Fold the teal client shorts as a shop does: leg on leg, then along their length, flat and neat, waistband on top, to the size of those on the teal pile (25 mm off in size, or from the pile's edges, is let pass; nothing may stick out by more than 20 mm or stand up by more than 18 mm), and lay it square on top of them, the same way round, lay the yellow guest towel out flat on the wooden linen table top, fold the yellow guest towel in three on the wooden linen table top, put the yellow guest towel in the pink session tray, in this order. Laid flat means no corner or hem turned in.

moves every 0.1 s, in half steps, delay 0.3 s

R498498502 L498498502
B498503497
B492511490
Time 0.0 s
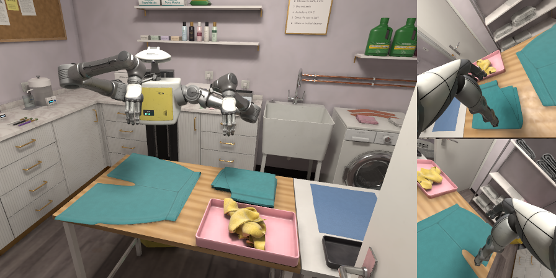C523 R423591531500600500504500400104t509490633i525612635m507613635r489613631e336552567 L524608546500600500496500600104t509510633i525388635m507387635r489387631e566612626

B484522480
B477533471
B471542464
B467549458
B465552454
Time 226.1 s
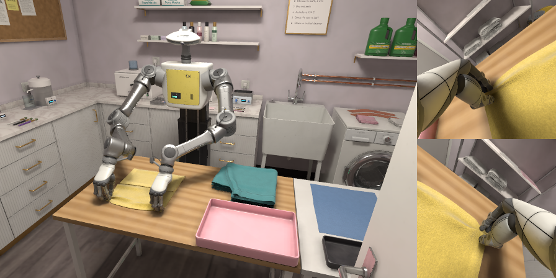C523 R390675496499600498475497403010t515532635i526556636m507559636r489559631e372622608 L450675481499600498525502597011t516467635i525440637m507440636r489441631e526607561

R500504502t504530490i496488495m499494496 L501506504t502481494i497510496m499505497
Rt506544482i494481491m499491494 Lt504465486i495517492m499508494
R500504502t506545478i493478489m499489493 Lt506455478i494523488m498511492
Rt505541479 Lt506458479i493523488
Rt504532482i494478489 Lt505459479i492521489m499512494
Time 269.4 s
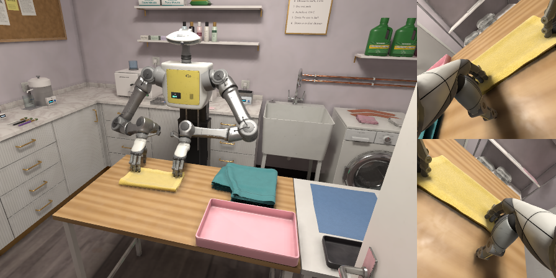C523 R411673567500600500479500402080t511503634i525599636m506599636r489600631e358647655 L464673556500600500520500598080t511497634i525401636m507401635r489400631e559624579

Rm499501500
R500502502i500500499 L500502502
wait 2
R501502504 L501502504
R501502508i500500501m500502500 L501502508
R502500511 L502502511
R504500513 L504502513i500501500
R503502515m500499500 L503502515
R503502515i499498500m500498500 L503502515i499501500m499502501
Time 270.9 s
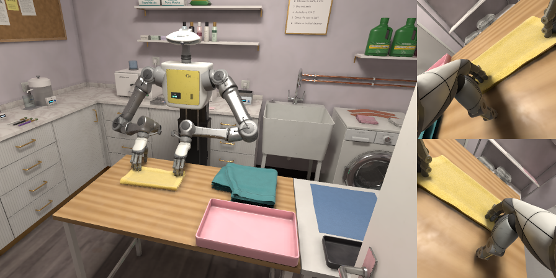C523 R412673571500600500479500402081t511503634i524600635m506601635r489600631e359648657 L465674559500600499520501598081t511497634i525400635m506400636r489400631e559625581

hold
Rt500502500i500499500r500499500 Lt500498500i500503500r500501500
R501502504t501505500i500497499m500495500r500496500 L501502504t501495500i500506500m500505500r500504500
Rt501508500i500494499m500492500r500492500 L503502507t501492500i500509500m500508500r500508500
R503502507t502510501i500491500m500489501r500490500 L502502509t502490500i500511500m500511500r500510500
R504502509t502511500i500489500m500488500r500489500 L502502509t502489500i500511500m500512500r500511500
R504502513t502511500i500488500m500488500r500489500 L502502511500502498500t502489500i500511500m500512500r500511500
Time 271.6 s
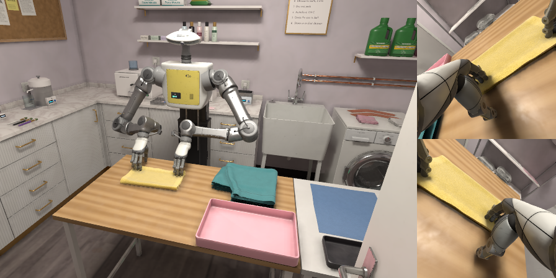C523 R412673571500600500479500402078t511505634i525598636m506599635r489599631e359648658 L465674559500600499520501598077t511496634i525403635m506401635r489401631e559625581

R503502515t500500499i500499500m500499500r500496500 L504502513t500494500i500504500m500502500r500505500
R505502517t500512498i500492499m500496499r500496500 L505502517t500502500i500500501m500501500r500501500
R507502520t500499500i500498500m500498500 L507502520502500500500t500501500i500502500m500502500r500502500
R508500524t500502500i500495500m500495500 L506502521t500498500i500504500m500505500
R507500526t500498501i500497501m500496501 L508502524502502500500
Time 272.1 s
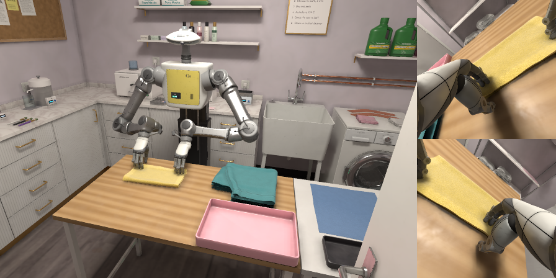C523 R413674573500600500479500402051t513519634i525585635m506586635r489584631e359648659 L466674561500600499521501598048t513481634i525417635m506415635r489417632e560625582

R507502528502502500500t500507500i500496500m500499500r500498500 L507502528t500491499i500505499m500502499r500503500e506502503
R509502530t502522496i499488498m500495499r500497500 L507502528t502478496i499513498m500506499r500504500
R510502532t500499500i500498500m500498500r499500500 L507502528t500501500i500501500m500502500r500499500
R510500532m500498501r500501500e499502516 L509502530m500501501r500498500
R510500532i500504501e499502516 L510502532500502498500t498512502i501493501
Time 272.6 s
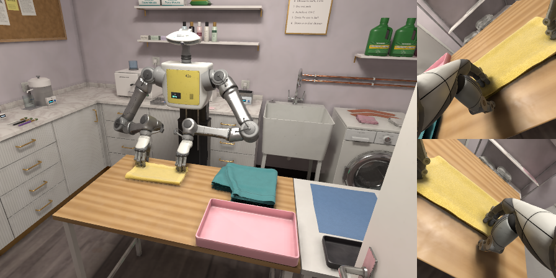C523 R414673579500600500478500402042t514524634i525582636m506583635r489581631e360651663 L467674567500600499522501598042t514477633i525420635m506417635r489420632e561627584

R510502534i500502500r500501500e501504518 L508502534
R508502534500502500500e504506521 L508502532
R508502534e505504519 L508502532502500500500
R508502532 L509502530
R507500528i500499500m500498500 L507502528m500502500
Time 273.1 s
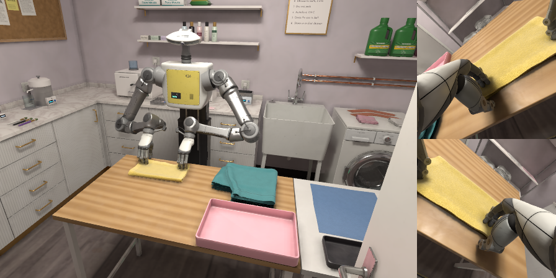C523 R416673586500600500478500402044t514521634i525581636m506582636r489581631e360651667 L469674574500600499523501597044t514479634i525419635m507418635r489419632e562629586

R507502526500500502500 L507504526498502500500m500503500
R507504526496502501500 L505504525494502501500
R505504525489502502500i500499500m500498499 L506506523489500502500
R505506525485500503500m500497499 L506506523487500504500i500501500
R507506526483500505500i501499500 L506506523485502503500m500503500
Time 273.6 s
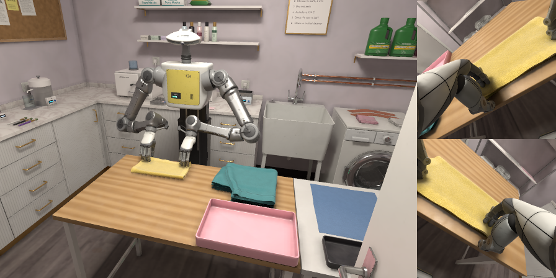C523 R418673594499600498477498403044t514521634i525582635m506582636r489581631e361653674 L471674581499600498524502597045t514479634i525418635m507418635r489419632e564632590

R508508524483500505500i501499500 L506508523483502505500e505512517
R506508521481500505500 L506510521479500504500e505514519
R504508521477500506500i500499500 L507510520477500506500e502514521
R504510521475500505500m500498500 L505510519477500506500i500501500m499503499
R505510519472500507500e492492541 L505512519474500507500
